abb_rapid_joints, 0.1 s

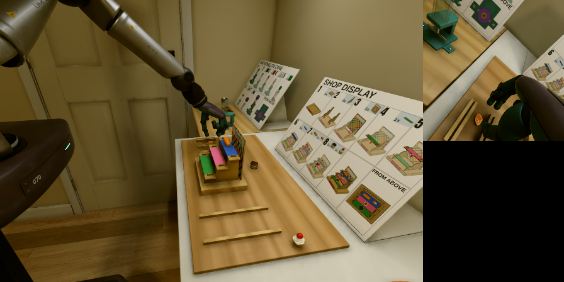R joints -67 59 -36 88 21 14 30, 531 364 56, -4 0 -100, 100 8 -4, 29, tips 15 24 124, 23 68 125, 6 68 125, -10 40 65, -21 39 59. Torso joints 670. Base. Camera 388 -365 392, 17 88 -45, 98 -19 0
MoveAbsJ [-66.9,58.8,-35.8,88.4,20.7,13.6,29.5], vmax, fine, tool0;
g_MoveTo 29.1;
Set_thumb [15.1,24.2,124.2];
Set_index [23.2,68.1,125.5];
Set_middle [5.9,68.4,124.8];
Set_ring [-9.8,40.3,65.4];
Set_little [-21.0,39.2,59.0];
Set_torso [669.6];
Set_base [0.0,0.0,0.0];

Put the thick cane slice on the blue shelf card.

MoveAbsJ [-68.0,58.2,-35.8,89.8,20.7,12.9,29.6], vmax, fine, tool0;
g_MoveTo 29.0;
Set_thumb [15.0,24.7,124.7];
Set_index [22.9,68.8,125.5];
Set_middle [5.9,68.5,125.3];
Set_ring [-9.9,39.9,66.7];
Set_little [-20.6,39.2,59.4];
Set_base [-0.1,0.0,0.0];
